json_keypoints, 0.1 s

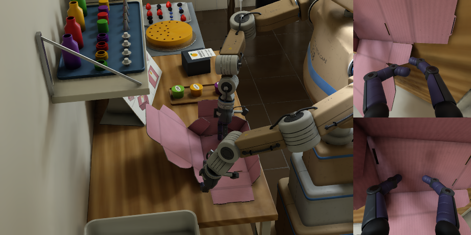R 431 -28 30, 13 14 -98, -1 99 14, 45, tips 0 -31 146, 0 30 147. L 531 206 44, 19 -50 -84, 13 86 -49, 0, tips 0 0 146, 0 -12 108. Base. Camera 659 1455 1237, -4 -81 -59, -99 9 -6
{"right": {"points": [415.0, -44.4, 148.2, 431.6, -60.0, 26.0, 430.8, 4.1, 34.8], "thumb": [0.0, -30.9, 146.2], "index": [0.0, 30.4, 146.7]}, "left": {"points": [508.0, 266.5, 144.8, 532.3, 214.7, 38.8, 529.7, 197.5, 48.6], "thumb": [0.0, 0.4, 146.4], "index": [0.0, -11.6, 108.1]}, "base": [0.0, 0.0, 0.000]}

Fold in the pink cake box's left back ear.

{"right": {"points": [414.7, -45.9, 132.8, 431.8, -61.2, 10.6, 431.0, 2.8, 19.6], "thumb": [0.0, -31.1, 146.2], "index": [0.0, 30.7, 146.8]}, "left": {"points": [516.8, 266.0, 128.0, 541.9, 214.3, 22.2, 539.3, 197.0, 31.9], "thumb": [0.0, 0.2, 146.2], "index": [0.0, -11.8, 108.4]}, "base": [0.0, 0.1, 0.000]}
